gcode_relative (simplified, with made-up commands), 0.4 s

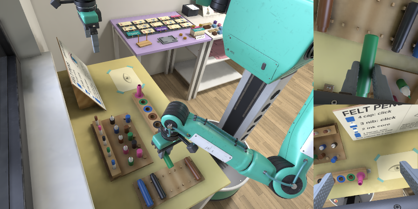R 634 -355 343, 0 0 -100, -8 -100 0, 110. L 550 77 85, 6 1 -100, 100 4 6, 22. Base. Camera 812 344 733, -41 -55 -72, -85 53 8

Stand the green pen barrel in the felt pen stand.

T2 G91 G1 X-10.8 Y-53.1 Z11.6 A-15.5 B-2.5 C4.5 S0.0
